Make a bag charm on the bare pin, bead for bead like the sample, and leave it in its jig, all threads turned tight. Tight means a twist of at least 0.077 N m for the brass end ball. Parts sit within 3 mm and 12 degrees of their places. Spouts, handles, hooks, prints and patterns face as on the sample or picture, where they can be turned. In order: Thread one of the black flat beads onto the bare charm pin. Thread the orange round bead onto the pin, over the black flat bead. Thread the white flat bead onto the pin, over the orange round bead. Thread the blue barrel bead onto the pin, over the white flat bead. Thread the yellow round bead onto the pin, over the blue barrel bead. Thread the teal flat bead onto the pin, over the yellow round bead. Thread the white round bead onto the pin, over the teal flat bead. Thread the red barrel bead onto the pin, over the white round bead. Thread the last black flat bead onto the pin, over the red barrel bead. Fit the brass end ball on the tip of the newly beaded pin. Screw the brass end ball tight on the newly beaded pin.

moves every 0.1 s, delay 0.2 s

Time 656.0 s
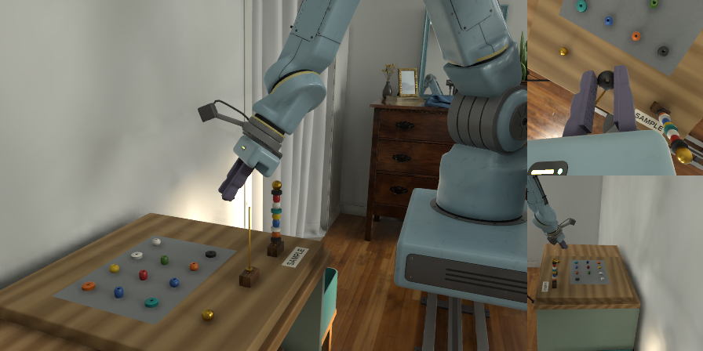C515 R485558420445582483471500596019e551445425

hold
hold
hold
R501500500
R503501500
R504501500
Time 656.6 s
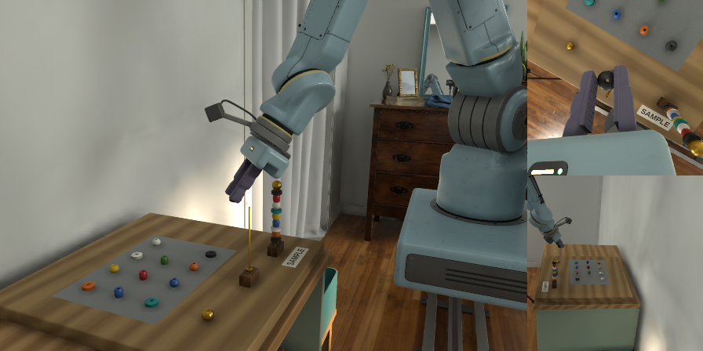C515 R486558418445582483471500596019e552444424

R504501500
R504501500
R505501500
R505501499
R504501499
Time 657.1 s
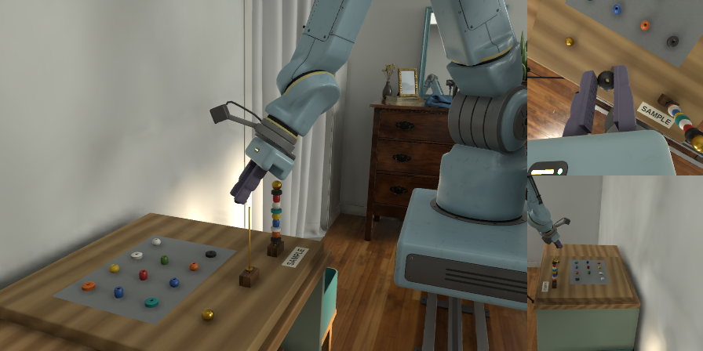C515 R488559418445582483471500596019e553444423

R504501500e500499503
R504502500
R502503501
R501505500
R500505500
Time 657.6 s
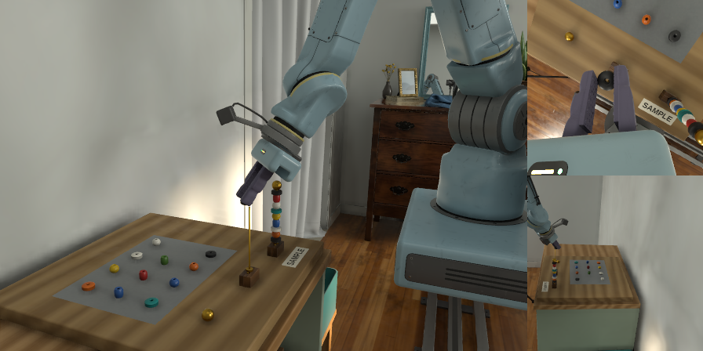C515 R490560418445582483471500596019e553444423

R500505500
R500500500
hold
hold
hold
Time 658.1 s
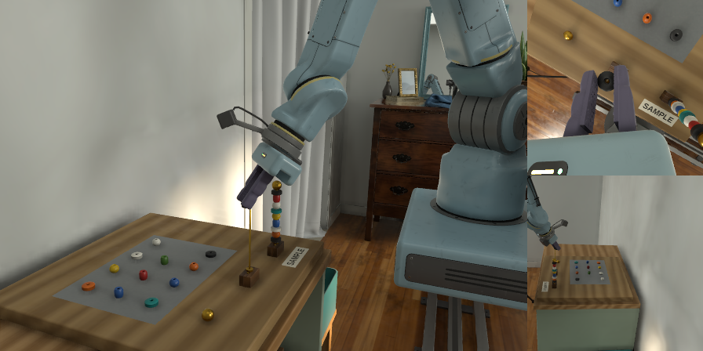C515 R490560418445582483471500596018e553445422

hold
hold
R501499500
R502498499
R502498499
R501501500
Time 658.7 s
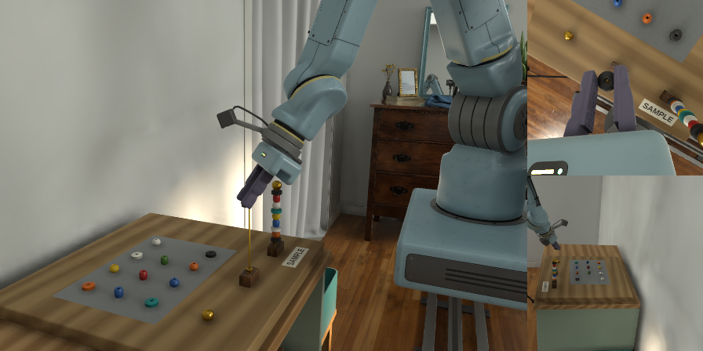C515 R491560418445582483471500596018e553444422

R500504500
R500506500
R500505500
hold
hold
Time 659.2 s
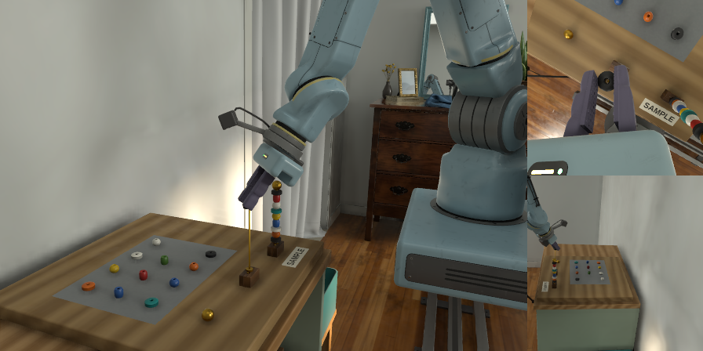C515 R491562418445582483471500596018e552445421

hold
R500509500
R500520500
R500529500
R500533500
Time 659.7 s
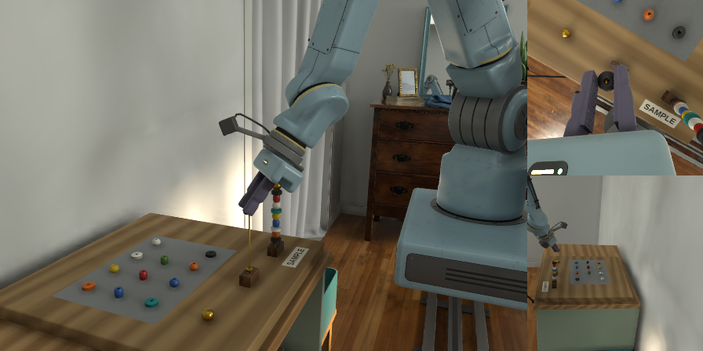C515 R491566418445582483471500596018e548448418

R500536500
R500535500
R501528500
R501520500
R500512500
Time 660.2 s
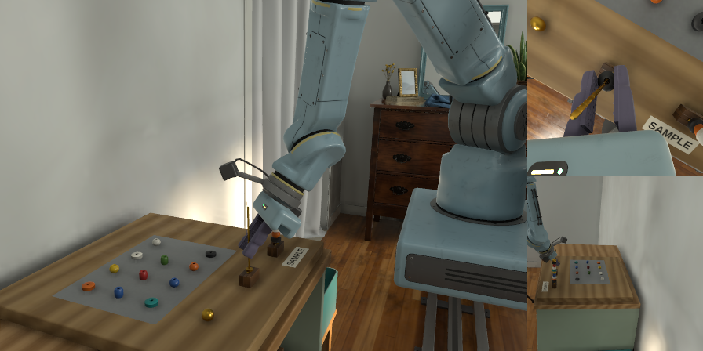C515 R491584418445582483471500596018e535464409

R499505500500500500510
R500501500500500500509
hold
hold
hold
